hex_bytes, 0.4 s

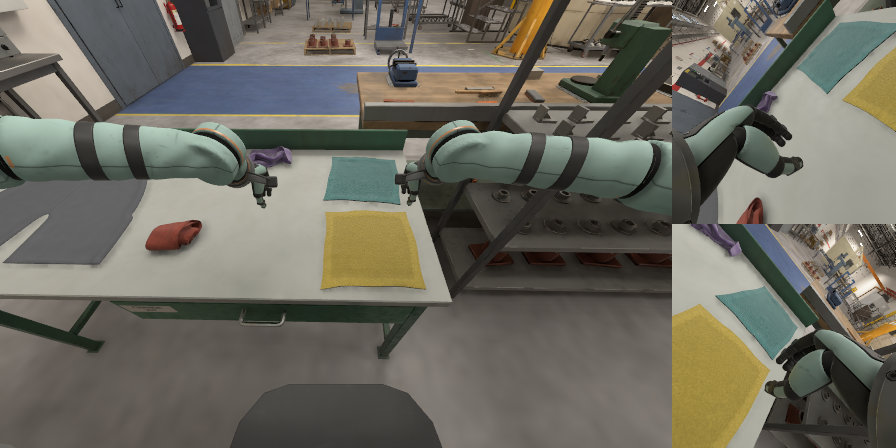R 174 366 408, 0 100 1, 0 -1 100, 27, tips 12 19 105, 18 59 105, 4 59 105. L -171 364 398, 0 100 0, 0 0 -100, 27, tips 13 -19 104, 18 -59 105, 3 -59 105. Base. Head 0 42. Camera 751, 0 76 65, 100 0 0

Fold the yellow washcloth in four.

804801800800800800AA08008008008008008008008008007FC7FF802800800800A9D80080080080080080080080080074C4537FF800800
